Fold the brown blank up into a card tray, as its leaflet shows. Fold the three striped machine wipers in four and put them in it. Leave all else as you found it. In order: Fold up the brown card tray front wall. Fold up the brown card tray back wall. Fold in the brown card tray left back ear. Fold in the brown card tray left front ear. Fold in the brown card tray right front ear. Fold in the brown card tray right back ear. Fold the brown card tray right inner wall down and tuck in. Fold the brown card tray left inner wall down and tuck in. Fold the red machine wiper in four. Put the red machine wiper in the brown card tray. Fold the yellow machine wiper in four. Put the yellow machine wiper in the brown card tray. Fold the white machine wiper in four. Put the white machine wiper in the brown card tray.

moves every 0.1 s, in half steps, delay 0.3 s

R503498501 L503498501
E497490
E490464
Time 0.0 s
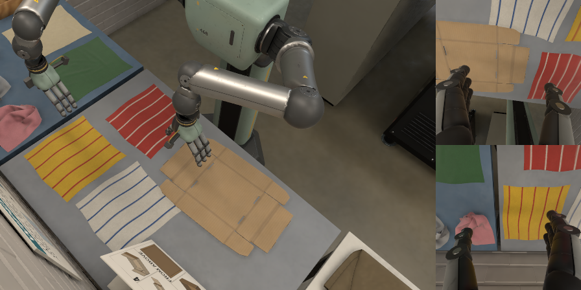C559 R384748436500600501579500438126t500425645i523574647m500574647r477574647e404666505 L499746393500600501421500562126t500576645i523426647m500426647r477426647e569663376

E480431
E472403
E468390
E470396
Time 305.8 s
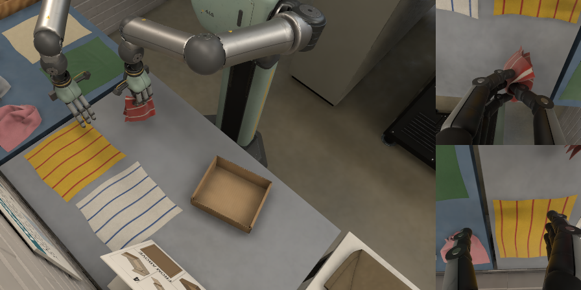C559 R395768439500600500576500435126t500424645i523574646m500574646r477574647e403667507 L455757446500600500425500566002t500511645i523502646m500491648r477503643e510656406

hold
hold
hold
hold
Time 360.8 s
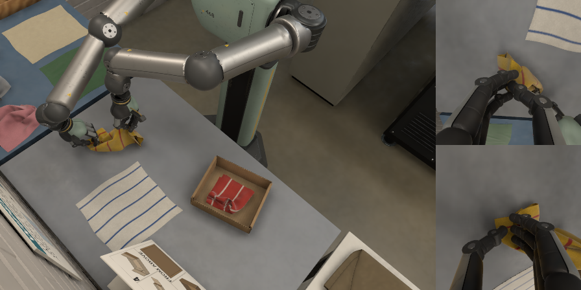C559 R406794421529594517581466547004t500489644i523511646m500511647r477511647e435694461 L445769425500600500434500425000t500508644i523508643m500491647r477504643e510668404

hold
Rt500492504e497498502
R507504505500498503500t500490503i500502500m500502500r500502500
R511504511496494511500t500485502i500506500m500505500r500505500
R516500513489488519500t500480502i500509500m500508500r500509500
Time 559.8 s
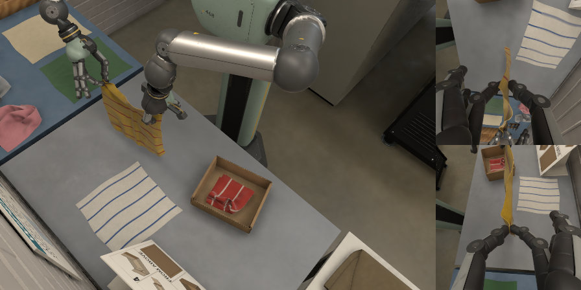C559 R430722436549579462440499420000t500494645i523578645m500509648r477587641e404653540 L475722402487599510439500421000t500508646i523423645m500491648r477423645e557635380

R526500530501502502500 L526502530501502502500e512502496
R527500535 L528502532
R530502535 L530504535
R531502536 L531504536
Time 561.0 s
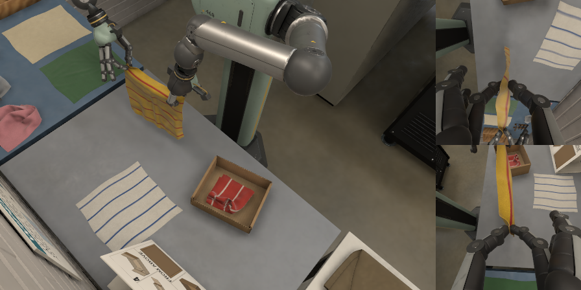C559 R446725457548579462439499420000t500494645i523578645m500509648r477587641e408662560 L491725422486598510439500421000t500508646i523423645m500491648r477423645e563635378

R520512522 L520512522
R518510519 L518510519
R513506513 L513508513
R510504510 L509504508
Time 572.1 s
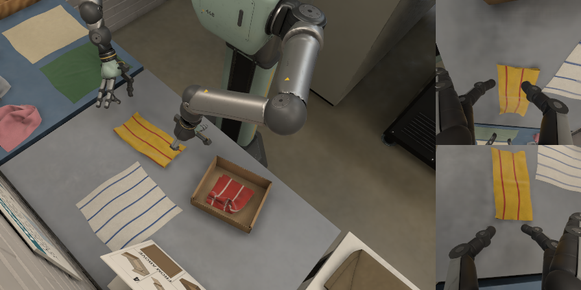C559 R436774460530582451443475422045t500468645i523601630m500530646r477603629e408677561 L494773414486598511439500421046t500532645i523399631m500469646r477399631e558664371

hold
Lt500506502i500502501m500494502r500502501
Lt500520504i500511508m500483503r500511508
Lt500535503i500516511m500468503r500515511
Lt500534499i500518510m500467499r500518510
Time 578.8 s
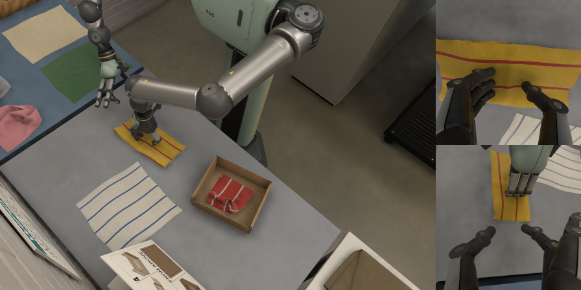C559 R435772459530582451443474422045t500468645i523601630m500530646r477603629e407676560 L460794427500600500582500443046t500533645i523469646m500469647r477469647e518688396

L503506500
hold
hold
Lt500498500i500501500m500501500r500501500
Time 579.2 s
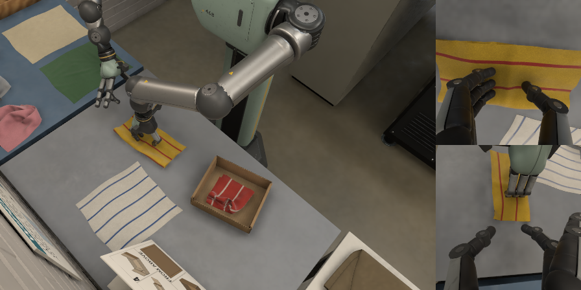C559 R435772459530582451443474422045t500468645i523601630m500530646r477603629e407676560 L460795427499600500582500443046t500533645i523470646m500470646r477470646e518689396

Lt500495500i500504500m500504500r500505500
hold
Lt500495500i500504501m500504501
Lt500495500i500504501m500504501r500504501
Lt500495500i500504501m500504501r500504501
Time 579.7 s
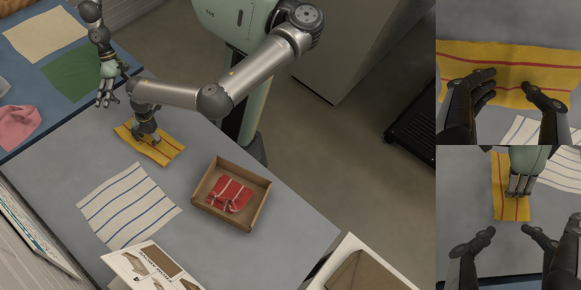C559 R435772459530582451443474422045t500468645i523601630m500530646r477603629e407676560 L460795427499600500582501443042t500531645i523471646m500471646r477472646e518689396

Lt500495500i500505500m500505500r500505500
Lt500495500i500505500m500505500r500506500
L506504498t500495500i500505500m500505500r500506500
Lt500495500i500505500m500505500r500505500
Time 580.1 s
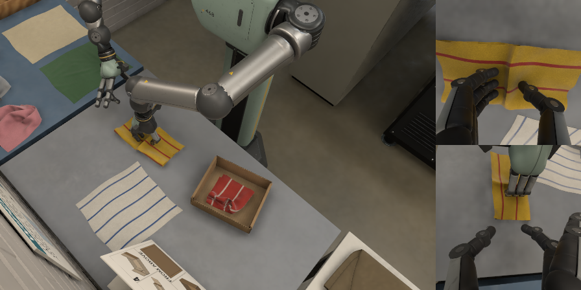C559 R435772459530582451443474422045t500468645i523601630m500530646r477603629e407676560 L460795428499600500582501443033t500526645i523475647m500476647r477476647e518689396

Lt500495500i500505500m500505500r500505500
Lt500495500i500505500m500505500r500505500
L506504498t500495500i500504500m500505500r500505500
Lt500495500i500504500m500504500r500505500
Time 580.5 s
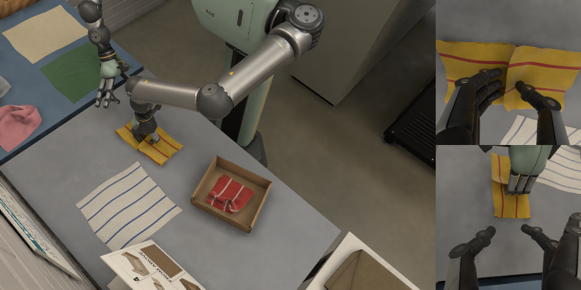C559 R435772459530582451443474422045t500468645i523601630m500530646r477603629e407676560 L460795428499600500582501443022t500521645i523481646m500481646r477482647e518689396

Lt500495500i500504500m500504500r500505500
L504506499t500495500i500504500m500504500r500504500
Lt500495500i500504500m500504500r500504500
L504504499t500495500i500504500m500504500r500504500
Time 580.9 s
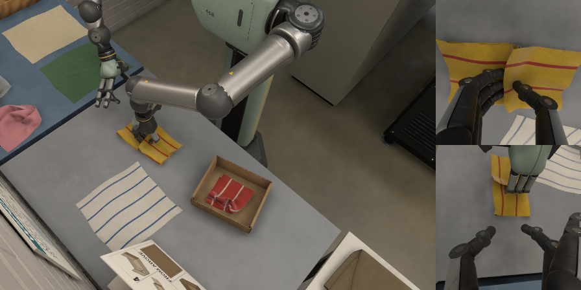C559 R435772459530582451443474422045t500468645i523601630m500530646r477603629e407676560 L460795427499600500582501443012t500516645i523486646m500486646r477487646e518689396

Lt500495500m500504500r500504500
Lt500495500i500504500m500504500r500504500
Lt500499500i500504501m500504500r500504500
Lm500502500r500505500
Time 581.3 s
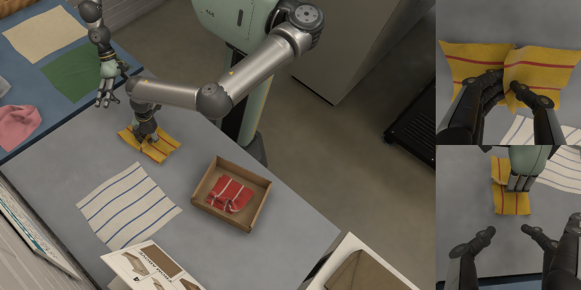C559 R435772459530582451443474422045t500468645i523601630m500530646r477603629e407676560 L460795427500600500582500443003t500511645i523490646m500490646r477492646e518689396

Lt500500499i500505500m500501500r500505500
Li500505500r500505500
Li500505500
L503498500t500495498i500501499m500502499r500502499
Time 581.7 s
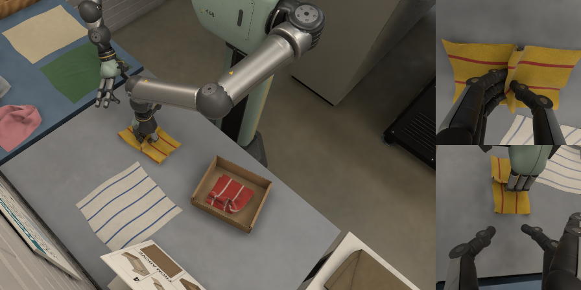C559 R435772459530582451443474422045t500468645i523601630m500530646r477603629e407676560 L460794428500600500582500443002t500511646i523494647m500491647r477496647e518689396

L504496499t500488496i500503498m500505498r500504498
L504492499t500483492i500506496m500509496r500507496
L504482499t500483492
L504474499i500506497
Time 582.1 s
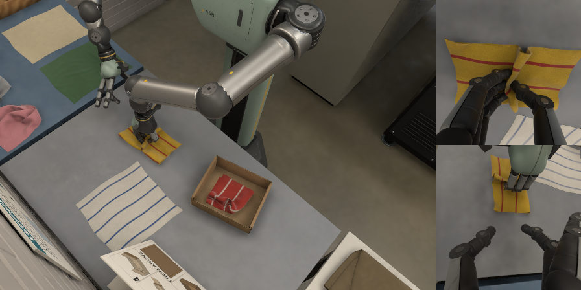C559 R435773459530582451443474422045t500468645i523601630m500530646r477603629e407676560 L460794428500600500582500443002t500511645i523497646m500492647r477499647e518689396

L503472500
L503470500
L503470500m500512496
L503472500502500499500i500501500
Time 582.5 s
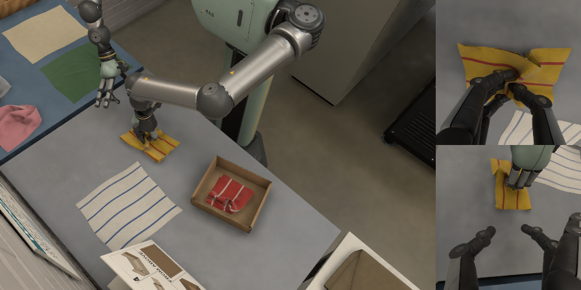C559 R435772459530582451443474422045t500468645i523601630m500530646r477603629e407676560 L460791427500600500582500443001t500507644i523502644m500489647r477504644e519687395

L503476500
L503478500
L503486500m500514495r500502499
L503494500
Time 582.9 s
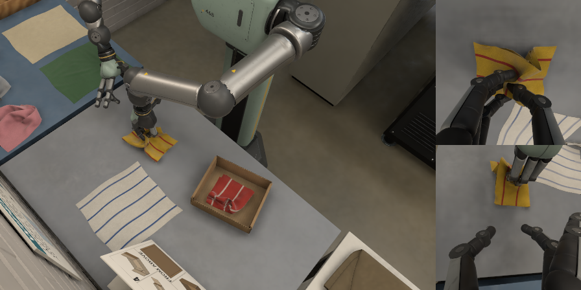C559 R435772459530582451443474422045t500468645i523601630m500530646r477603629e407676560 L460785427500600501582500443000t500506644i523503643m500488648r477504643e519684394

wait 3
Li500495501r500496500
Li500495500
Lr500496500
Li500494501r500495501
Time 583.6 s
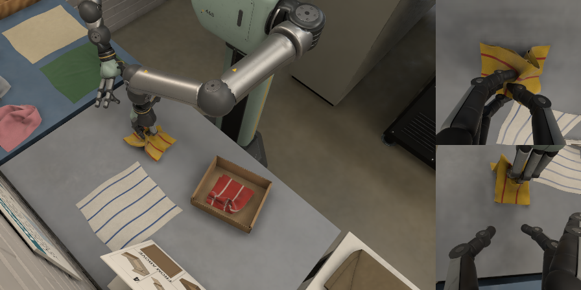C559 R435772459530582451443474422045t500468645i523601630m500530646r477603629e407676560 L460783427500600501582500443000t500506643i523503643m500488648r477505643e519682394

Li500493502r500494502
Li500493502r500494502
Li500493502r500494502
Li500494501r500494501
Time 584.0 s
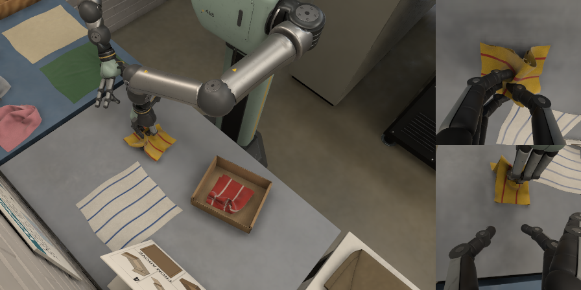C559 R435772459530582451443474422045t500468645i523601630m500530646r477603629e407676560 L460783427500600501582500443000t500505643i523499644m500487648r477501643e519682394

Li500495501r500494501
Lr500494501
Lr500495501
hold
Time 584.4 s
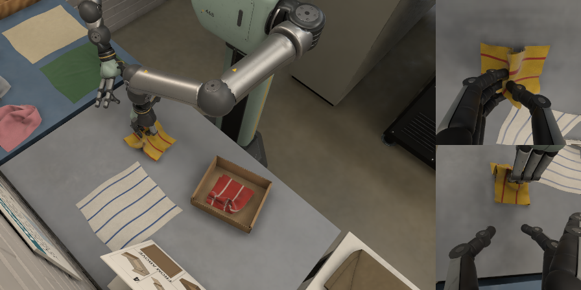C559 R435772459530582451443474422045t500468645i523601630m500530646r477603629e407676560 L460783427500600501582500443000t500504643i523490646m500487648r477494645e519682394

L503496500
L503490500e492486503
L503484500e492476503
L503476500e494472502
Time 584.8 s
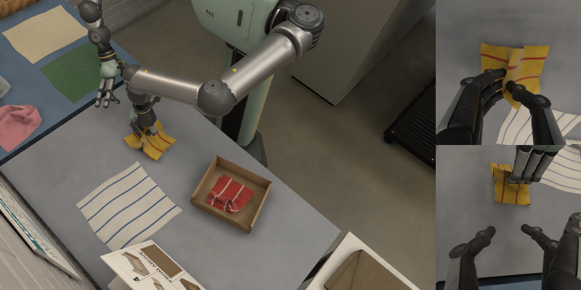C559 R435772459530582451443474422045t500468645i523601630m500530646r477603629e407676560 L460783427500600501582500443000t500504643i523487646m500487648r477488646e519682394

L503472500e496470501
L503470500498500501500e494466502
L503466500e495458504
L503464500e497460505
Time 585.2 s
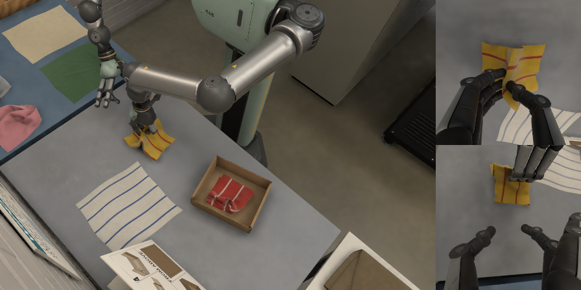C559 R435772459530582451443474422045t500468645i523601630m500530646r477603629e407676560 L460780427500600501582500443000t500504643i523487646m500487648r477487646e519678394

L504464502
L504464502
L503464500e501468502
L506464495500498500500e502458503
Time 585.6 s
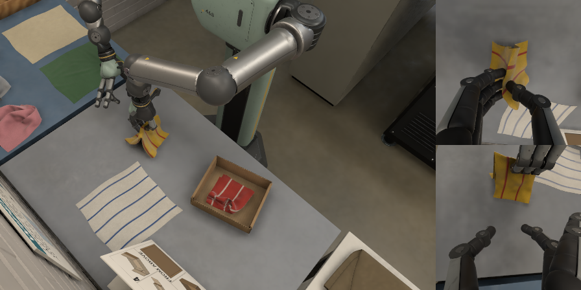C559 R435772459530582451443474422045t500468645i523601630m500530646r477603629e407676560 L460773427500600500582500443000t500504643i523487646m500487648r477487646e518670394

L514464489e511466494
L524464481500496500500e522474483
L530466474500496500500e528478478
L537470466500496500500e536482472
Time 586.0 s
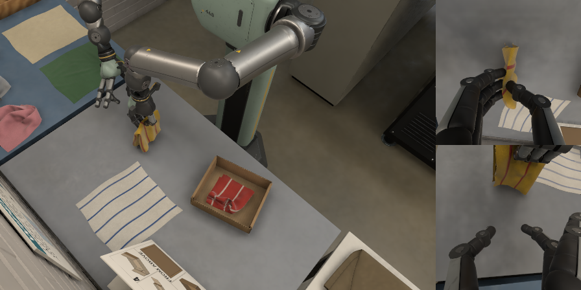C559 R435773459530582451443474422045t500468645i523601630m500530646r477603629e407677560 L461765427500600500582500443000t500504643i523487646m500487648r477487646e519662394

L540476463500496500500e539482472
L538486465500496500500
L534492466500496500500
L532496467500496500500
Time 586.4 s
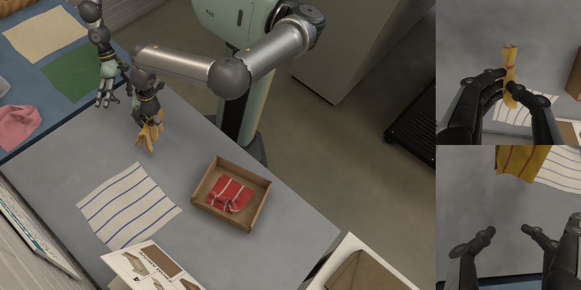C559 R435773459530582451443474422045t500468645i523601630m500530646r477603629e407676560 L465759423500600500584500445000t500504643i523487646m500487648r477487646e526657388

L534500466499496498500
L534500466499496498500
L532498467500496500500
L531498465500496500500
